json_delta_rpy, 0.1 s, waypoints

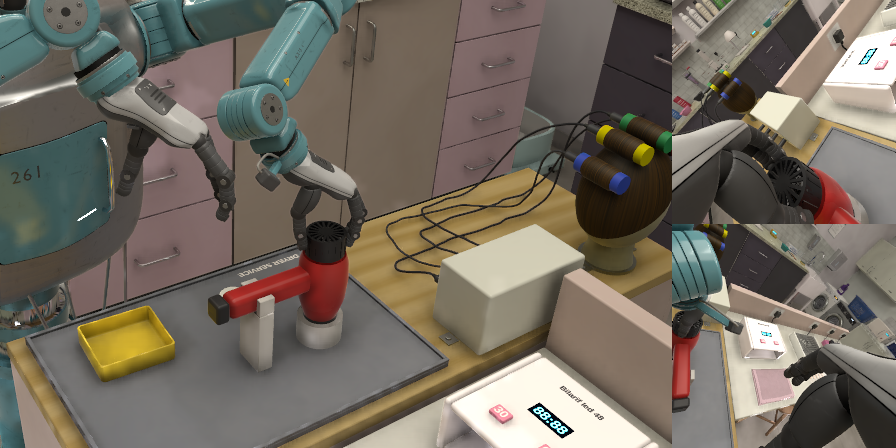R 523 -63 357, 0 0 -100, 87 50 0, 96, tips 15 -12 123, 21 106 124, 4 106 125. L 525 197 186, 1 0 -100, -49 -87 0, 49, tips 15 -14 124, 22 -78 125, 4 -77 125. Base. Camera 1184 -571 855, -54 65 -54, 74 67 7

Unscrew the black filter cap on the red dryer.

{"right": {"position": {"x": -0.4, "y": 0.0, "z": -0.2}, "rotation": {"roll": 0.0, "pitch": 0.1, "yaw": -0.9}}, "left": {"position": {"x": 0.0, "y": 0.1, "z": 1.0}, "rotation": {"roll": 0.2, "pitch": 0.3, "yaw": 45.1}, "grip": 0.36, "thumb": {"thumb_x": 3.4, "thumb_y": -40.1, "thumb_z": -12.0}, "index": {"index_x": -1.4, "index_y": 26.2, "index_z": -6.7}, "middle": {"middle_x": 0.9, "middle_y": 16.1, "middle_z": -4.3}}, "base": {"forward": -0.1, "left": 0.0, "turn_left": 0.0}}
